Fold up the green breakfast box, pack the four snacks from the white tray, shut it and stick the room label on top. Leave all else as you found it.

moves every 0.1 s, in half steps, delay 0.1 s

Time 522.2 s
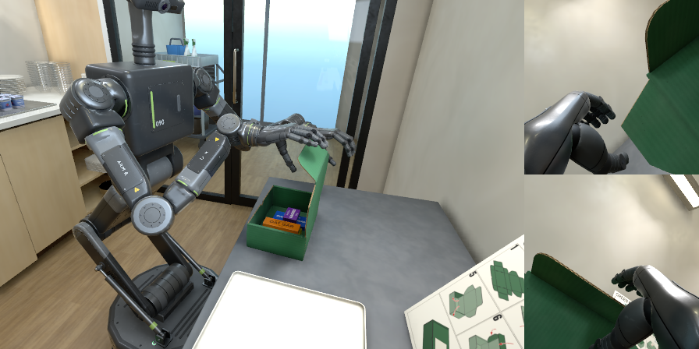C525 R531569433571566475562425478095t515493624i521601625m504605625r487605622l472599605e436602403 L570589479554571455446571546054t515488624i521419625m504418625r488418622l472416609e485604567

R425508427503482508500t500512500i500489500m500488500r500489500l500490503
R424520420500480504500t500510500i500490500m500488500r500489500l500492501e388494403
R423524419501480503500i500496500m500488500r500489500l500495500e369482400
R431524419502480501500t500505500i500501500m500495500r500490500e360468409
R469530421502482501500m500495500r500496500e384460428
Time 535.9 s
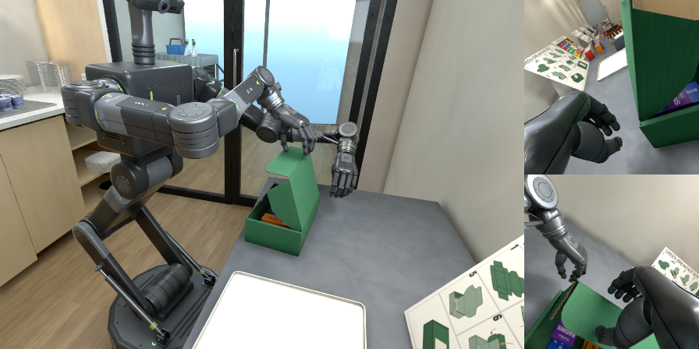C525 R526577459513599495591486462053t515514624i521581625m504581626r487582621l472584609e463547400 L561616461483596479515524596008t515465624i521442626m504441625r487441622l473439609e509584531

R455548517496500491500 L449510442
R461556514496500491500m500501500 L461506466
R464562513496500491500 L471506483
R469562511496500491500t501498500i500502500m500509502r500502500l500502500 L474504484
R481556506496500491500m500511503 L479504489
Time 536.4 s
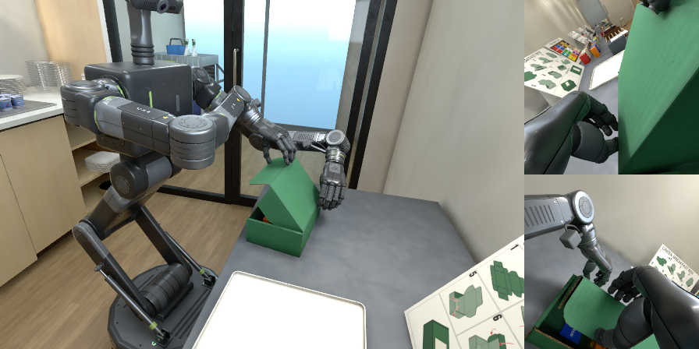C525 R516588464522597491589476462052t515511624i521581625m504575623r487582621l472584609e463553401 L551618451483596478515524596008t513465624i521442626m504441625r487441622l473439609e506589529

R498548499494500490500t500500501i500501500m500512504r500501500l500500499e498520504 Lt504500500
R514542491496500491500t500502500i500499500m500516504l500499500e496514498 L485504494
R522534489497500489500t500504500m500506502r500498500l500499500e496512498 Lt504500501i501497501
R520530488497500489500t501507500i500497500m500496500 Lt504500501i500499500
R518526491495500488500t501510500i500496500m500493500r500494500l500494500
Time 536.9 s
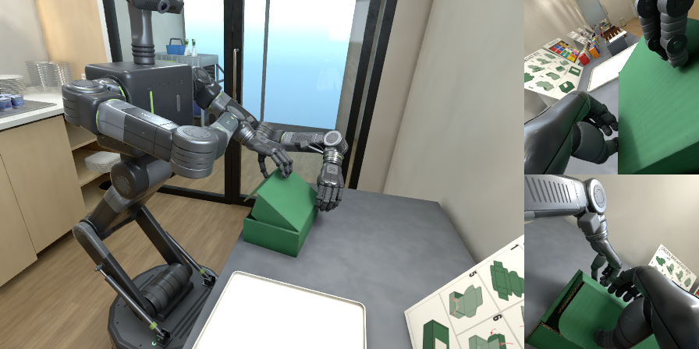C525 R517600463532594486587466463060t515509624i521582625m504585626r487582621l473584609e462559402 L549619449483596479515524596009t513465624i521441626m504441625r487441622l473439609e505590529

R511518492t501508500i500498500l500494500 Lt505500500i500501500
R505506496498500495500r500496500
Rt501501500i500502500m500502500r500504500l500504500 Lt505500500
Lt505500500
R499500497t501500500i500502500m500503500l500504500
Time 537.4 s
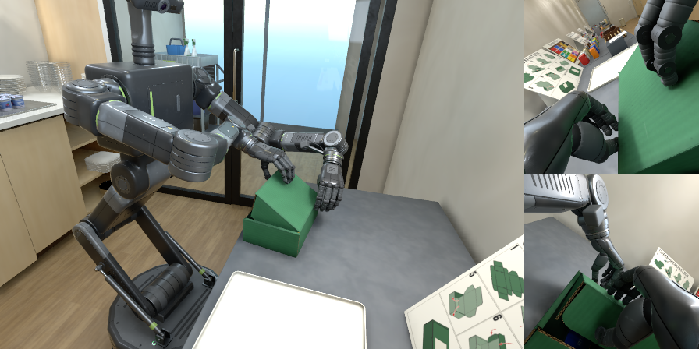C525 R519603462536592485585461464052t514512624i521579625m504579625r487578622l473580609e462560402 L549619449483596478515524596008t514465624i521442626m504441625r487441622l473439609e505590529

R495510497498504495500r500502500 Lt506500500
R490522497497506492500t501500500i500503500m500503500r500503500l500503500
R489528499497504492500
R491526500t501500500i500503500m500503500r500503500l500503500
R488518501501500503500t501500500i500503500r500503500
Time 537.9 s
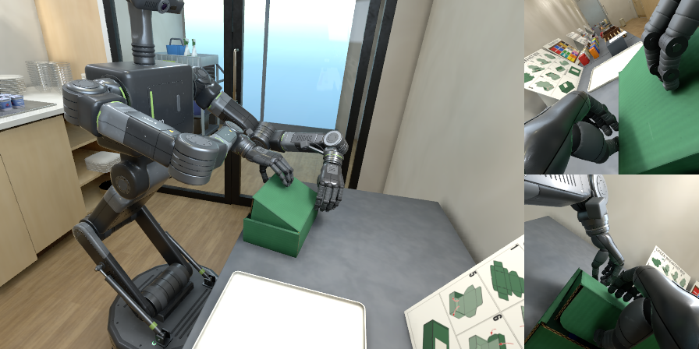C525 R518607462539591483583458463060t515508624i521583625m504583625r487584622l473586609e462563403 L549619449483596478515524596008t515464624i521442626m504441625r487441622l473439609e505590529

R487510504503500511500t500500501i500503500m500503500l500502500e500500500
R487504504506500514500t500499500i500503500m500503500r500503500l501500500
R487502504506500514500i500502500m500502500l500502500
R487504504506500514500t500497500i500503500m500502500r500503500l500503499
R489506503505500512500t500497500i500503500m500502500r500503500
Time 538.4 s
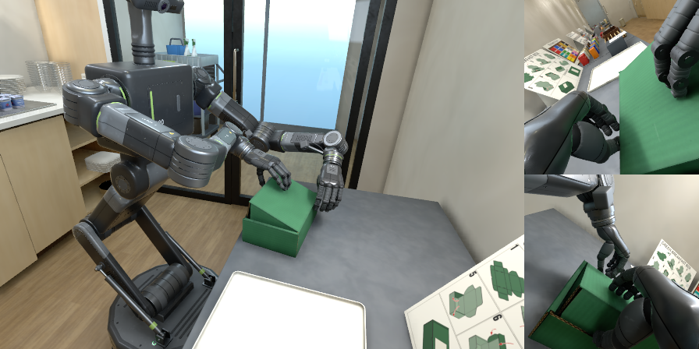C525 R515610463531594486586466461068t515506624i521589625m504590625r487588622l473590609e461565403 L549619449483596478515524596008t518465624i521442626m504441625r487441622l473439609e505590529

R488520505503500511500t500496500i500503500m500502500r500503500l500503499 Lt501500501
R487532504504500509500
R489540503503500506500m501500500 Lt500500501
R492540503
R495526502i500499500m501497500 Lt500500499
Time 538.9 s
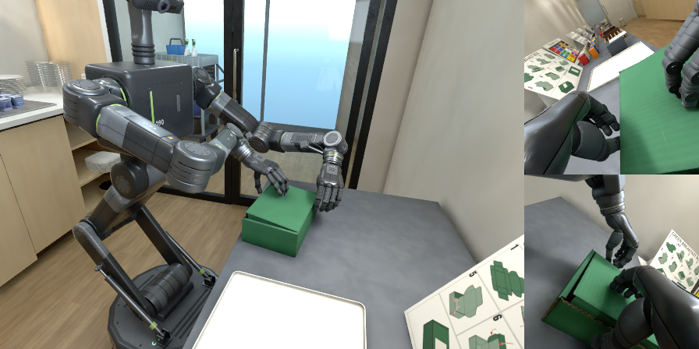C525 R512617465524597489588474460076t515502624i521593625m504594625r487591622l473593608e460569403 L549619449483596479515524596008t517465625i521442626m504441625r487441622l473439609e505591529

R496510500 L500492500t499501499i500499500m500499500r500499500l500499500
Ri500498500m501495501 L514460503t500507499i500494500m500494500r500494500l500494500
R496504498e501494498 L526426511t500508500
R497490501m500493502 L510422541503498495500t499505500
R497472501i500498501 L480442573504498488500t499501500
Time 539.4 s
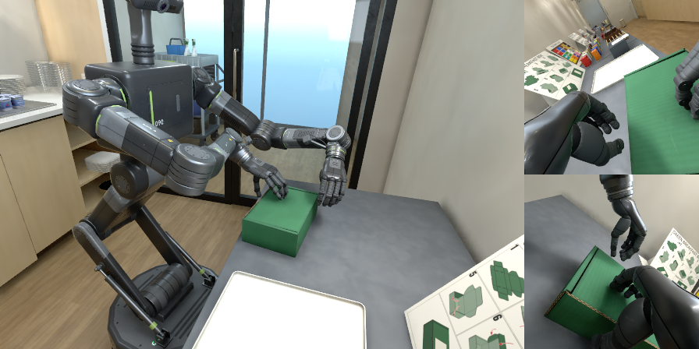C525 R512618464525596489587473460076t515502624i521592625m505595625r487591622l473593608e460569403 L552609451483596478515524596019t516471624i521437626m504436625r487436622l473434609e508586531

R497456501m500493501 L462454591505498487500
R497446494500500500500t500503500i500496500m500497500r500497500l500498501 L459454592505500487500
R496446460497500492500t500505500i500497499m500496499r500495500l500496501e493466462 L460454590505500487500
R499446420493500483500t500508500i500496499m500494499r500493500l500493501e474460433 L461458583506498488500
R497450397490500479500t499511500i500492500m500490500r500489500l500490501e458460415 L474474550
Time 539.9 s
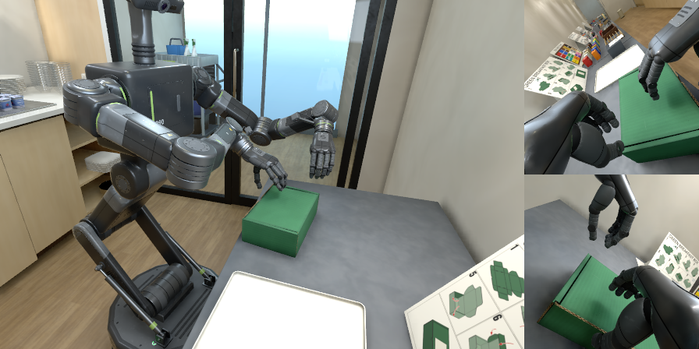C525 R512607460527595488587470461066t516505624i521587625m504585625r487588622l473589609e458562396 L544598474496598482516519597020t515471624i521436626m504436625r487435622l473433609e504590553

R490452393491498478500t499512500i500487500m500488500r500488500l500488500e448462414 L488488519
R476468395491494478500t500511500i500487500m500488500r500488500l500489500e432470406 L497498501
R461482394491490478500t500510500i500488500r500489500l500489500e411480402
R453488395491488478500t500509500i500496500m500495500r500495500l500496500e392484404
R452488394492488476500t500503500i500496500m500496500r500496500l500496500e377484411
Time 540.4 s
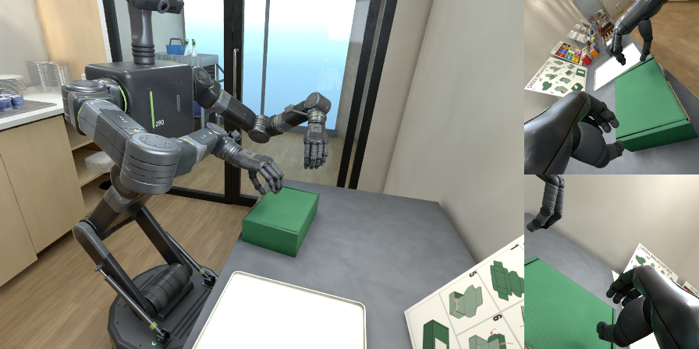C525 R507598432546587482581450468033t515522624i521570625m504570625r487570622l473572609e438555372 L543596478497599483515517597020t515471624i521436626m504436625r487435622l473433609e503590556

R452488394492488476500t500503500i500497500e362484419
R454492402493490478500t500503499e361486434
R468496436494494486500t501512497i500494499m500497499
R488496476t500502500i500499500m500499500
Rt500506499i500497499m500498499
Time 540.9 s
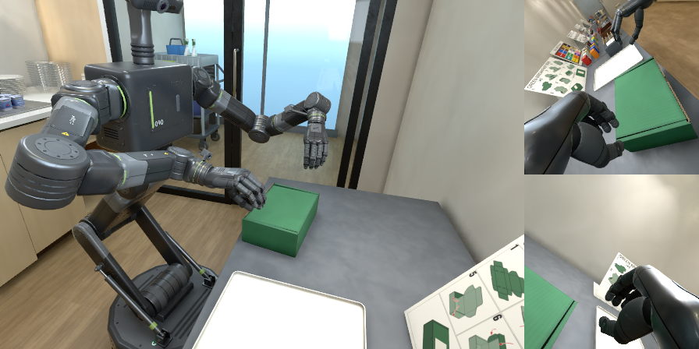C525 R497596410562576482573435478018t515532623i521564625m504565625r487567622l473570609e412552359 L542595478497599484515517597020t515471624i521436626m504436625r487435622l473433609e503590555

Rt499495502i500502501m500502501
Rt500496501
hold
B498496501
B494485502
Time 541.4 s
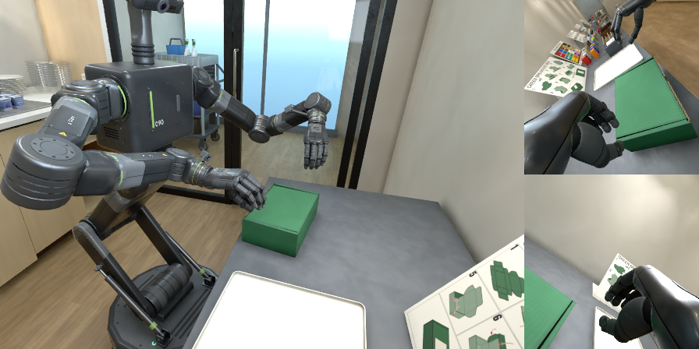C525 R498596411562576482573435478024t515528624i521566626m504567626r487567622l473569609e412552358 L543596478497599484515517597020t515471624i521436626m504436625r487435622l473433609e503590555

B488470504
B483457506
B480450508
B480449508
B483456507
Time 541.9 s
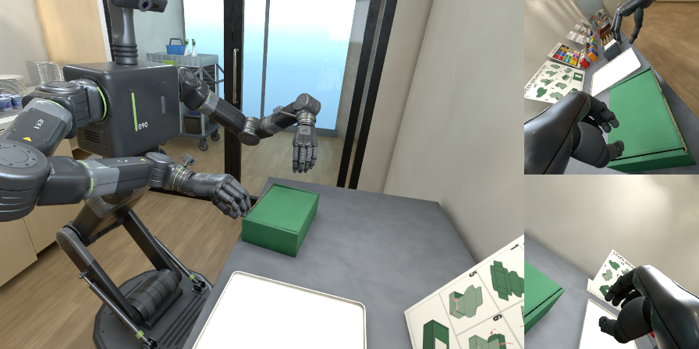C525 R484596398562576483573435479024t515527624i521566626m504567626r487567622l473569609e398552343 L527595467498599484514517598020t515471624i521436626m504436625r487435622l473433609e485590542

R505500507499498502500 B488468505
B494485503
hold
hold
R503498504
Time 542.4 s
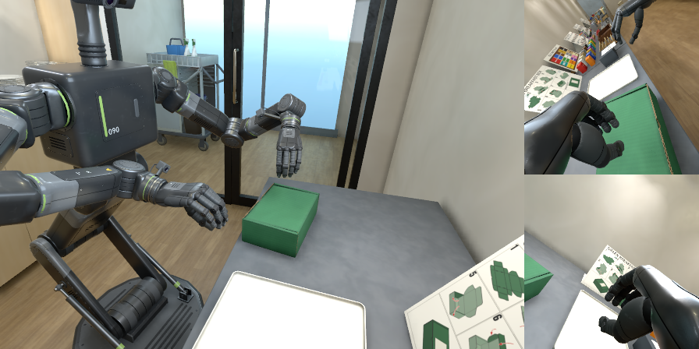C525 R476596391562577484574436481024t515527624i521566626m504567626r487567622l473569609e394552337 L519595460498599484512517598020t515471624i521436626m504436625r487435622l473433609e478590537

hold
hold
hold
hold
hold
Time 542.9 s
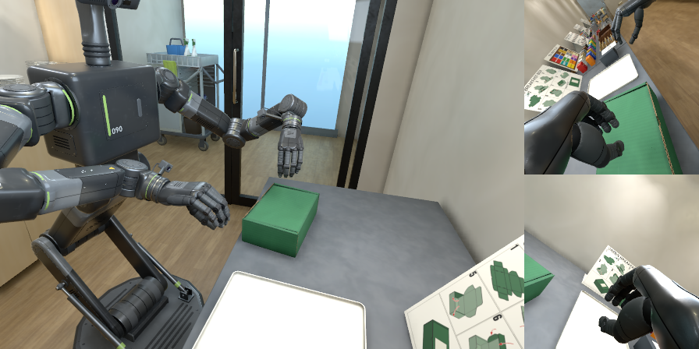C525 R477596391562577484574436481024t515527624i521566626m504567626r487567622l473569609e393552337 L519595460498599484512517598020t515471624i521436626m504436625r487435622l473433609e478590537

hold
hold
Re496508500
Re483530498
Re473548500
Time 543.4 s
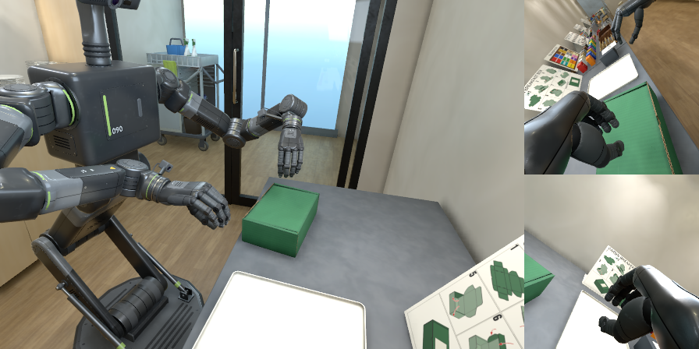C525 R477596392562577484574436481024t515527624i521566626m504567626r487567622l473569609e392554337 L520596461498599483512517598020t515471624i521436626m504436625r487435622l473433609e478590537

Re470556502
Re469556504
Re471556508
Re472554510
Re473552513
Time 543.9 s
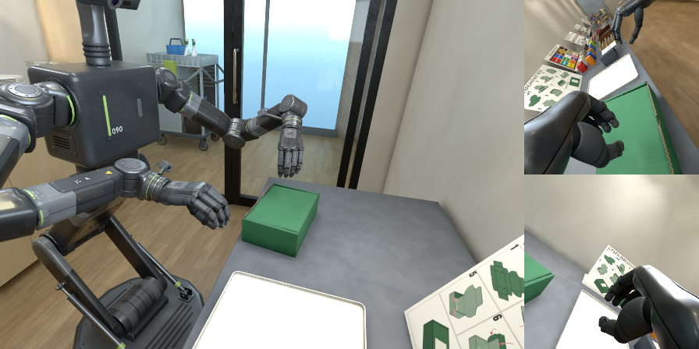C525 R477596392562577484575436481024t515527624i521566626m504567626r487567622l473569609e384568338 L520596461498599483512517598020t515471624i521436626m504436625r487435622l473433609e478590537

Re474554516
Re475554518
Re475556523
Re475556526
Re475556527
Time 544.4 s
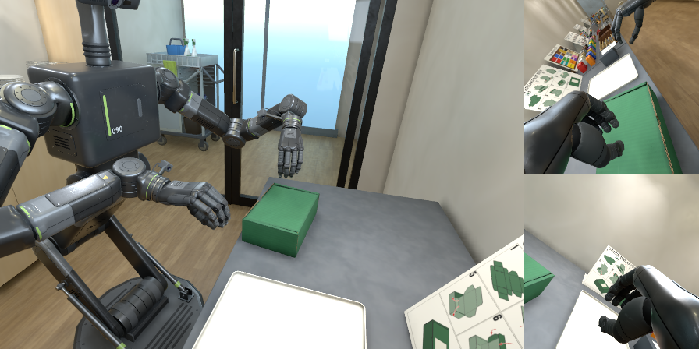C525 R477596392562577484575436481024t515527624i521566626m504567626r487567622l473569609e378582343 L520595461498599483512517598020t515471624i521436626m504436625r487435622l473433609e478590537

Re476556533
Re476558537
R499498502e478560543
Re478560547
Re480560552
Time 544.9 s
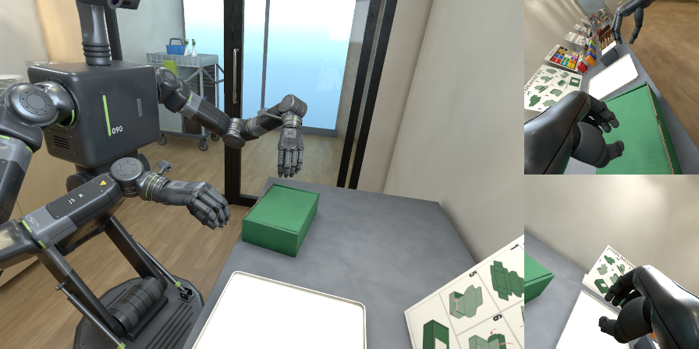C525 R477596392562577484575436481024t515527624i521566626m504567626r487567622l473569609e372597353 L520596461498599483512517598020t515471624i521436626m504436625r487435622l473433609e478590537

Re481560558
R496500498e480556560
R487504464498500495500e449522525
R474510419497500489500e411476481
R466514392496500487500e391444459
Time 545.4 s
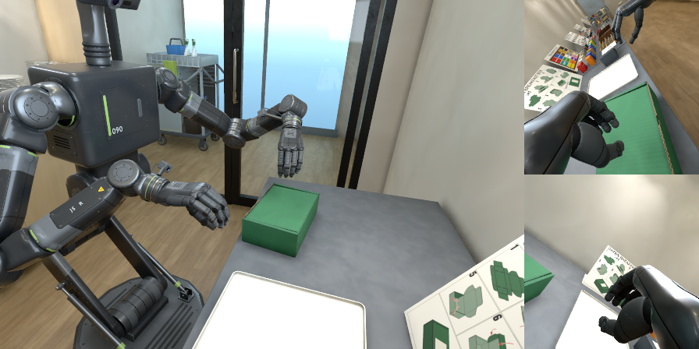C525 R476596387563575483573434482024t515527624i521566626m504567626r487567622l473569609e360604361 L520596461498599483512517598020t515471624i521436626m504436625r487435622l473433609e478590537

R462516386498500486500e394440465
R463516389498500486500e405448484
R463518389497502485500e418464502
R465514389497502485500e433482517
R467516390496502487500
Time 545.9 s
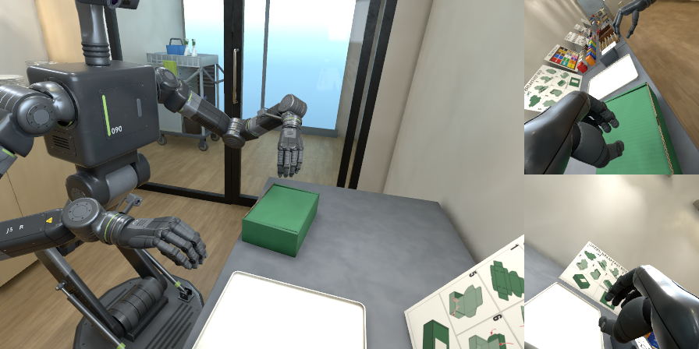C525 R467600361572567482565426483024t515527624i521566626m504567626r487567622l473569609e340593357 L519595461498599483512517598020t515471624i521436626m504436625r487435622l473433609e478590537

R468514389496500487500
R465516389496500487500
R465518389496502487500
R467516390497502485500
R470518392497502485500
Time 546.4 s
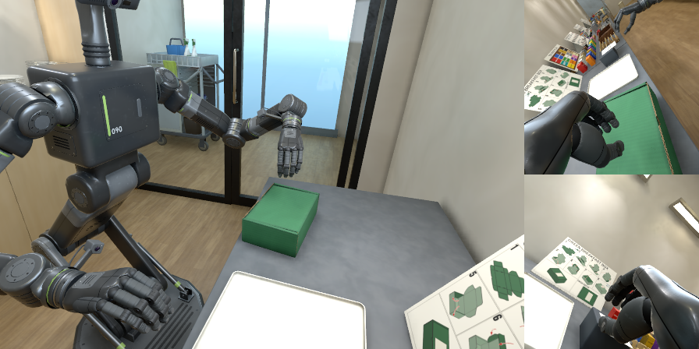C525 R457605329580557479555418486024t515527624i521566626m504567626r487567622l473569609e333598366 L519595461498599483512517598020t515471624i521436626m504436625r487435622l473433609e478590537

R477522398498500487500
R507544425497500492500
R544564458
R549556487
R525524499
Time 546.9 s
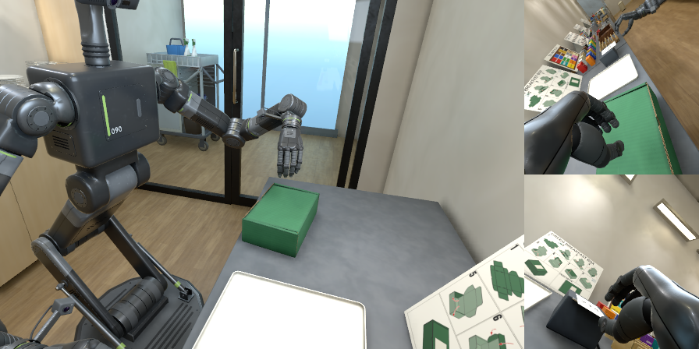C525 R459616309584550478548413487024t515527624i521566626m504567626r487567622l473569609e347606367 L519595461498599484512517598020t515471624i521436626m504436625r487435622l473433609e478590537

hold
hold
hold
hold
R502496501
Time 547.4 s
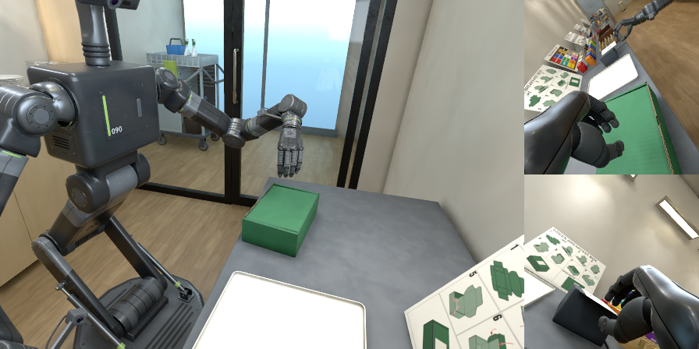C525 R460617309584550478548413487024t515527624i521566626m504567626r487567622l473569609e347606367 L519595461498599484512517598020t515471624i521436626m504436625r487435622l473433609e478590537

hold
R502496501
hold
hold
R514500498
R528502494
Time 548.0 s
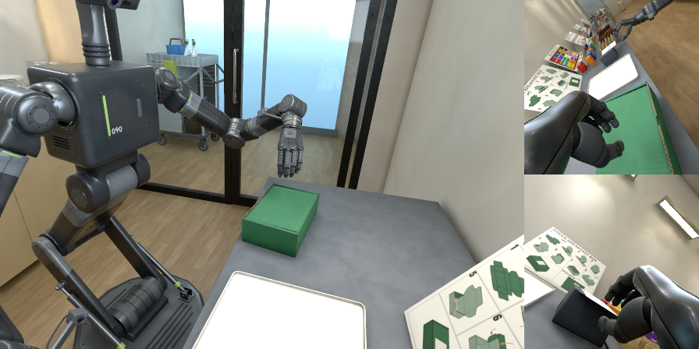C525 R461617309584550478548413487024t515527624i521566626m504567626r487567622l473569609e348606366 L519595461498599484512517598020t515471624i521436626m504436625r487435622l473433609e478590537

R536502492
R536502492
R533500492
R525498495
R514498498
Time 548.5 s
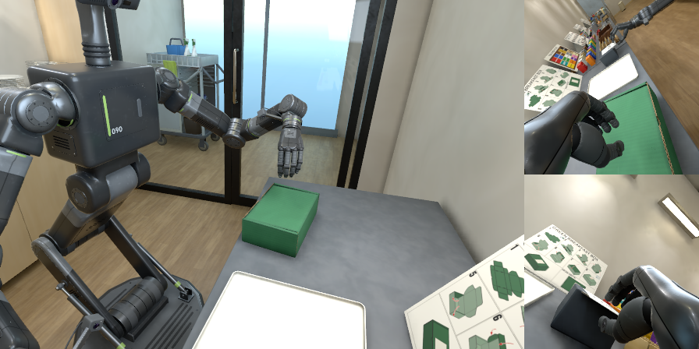C525 R470618307584550478548413487024t515527624i521566626m504567626r487567622l473569609e357606364 L520596461498599484512517598020t515471624i521436626m504436625r487435622l473433609e478590537

R504498500
hold
hold
R499496502t500505500i500494500m500494500r500495500l500495500
hold
Rt500505500i500493499m500494499r500495500l500495500
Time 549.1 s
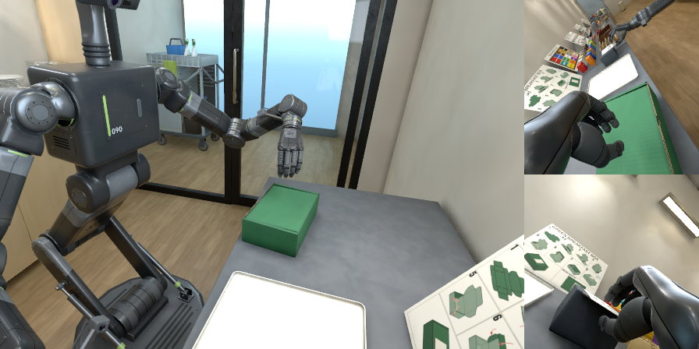C525 R471618306584550478548413487016t515531624i521562626m504562626r487563622l473566609e358606364 L520596461498599484512517598020t515471624i521436626m504436625r487435622l473433609e478590537

Rt500504500i500493500m500494500r500495500l500495500
Rt500504500m500494500r500495500l500495500
Rt500504500i500494500m500495500r500495500l500495500
Rt500505500m500494500r500495500l500495500
Rt500505500i500498499m500499499r500495500l500495500
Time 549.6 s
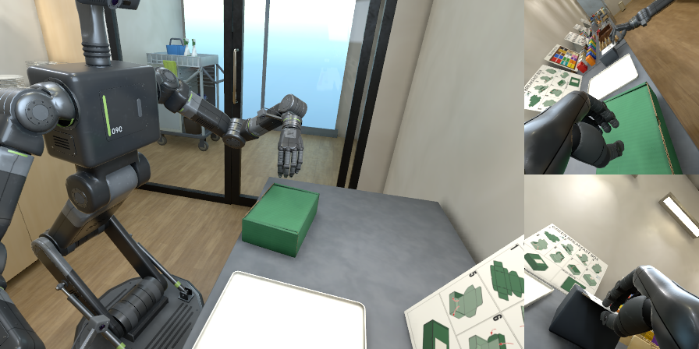C525 R471618306584550478548413487003t515537625i521555626m504555626r487556622l473558609e358606364 L520596461498599484512517598020t515471624i521436626m504436625r487435622l473433609e478590537

R492496503t500505500r500495500l500495500
R481492506i500498499m500498498r500496500l500496500
R471484508t501512496i499490497m500493498r501497499l500494500
R463480510t503522490i499484494m500490497r501494497
R460478513t504530484i498480491m500489495r501493497
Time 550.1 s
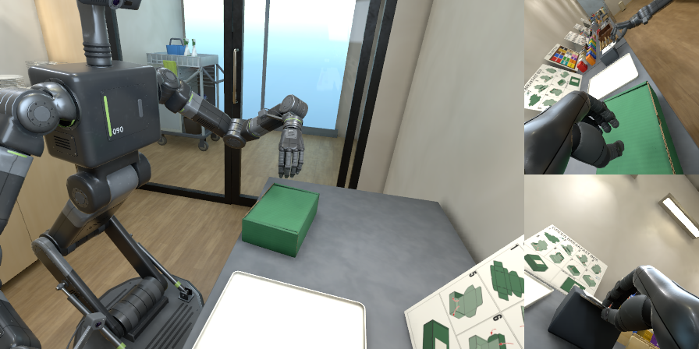C525 R467616307584550478548413487000t515541624i521553626m504553625r488551622l473550610e352605364 L520596461498599484512517598020t515471624i521436626m504436625r487435622l473433609e478590537

R468480510r501495498e468494506
R466476509i497480491m501489495e463492506
R456466511t503526486e450484505
R447460515e439478504
R444458516e438476506
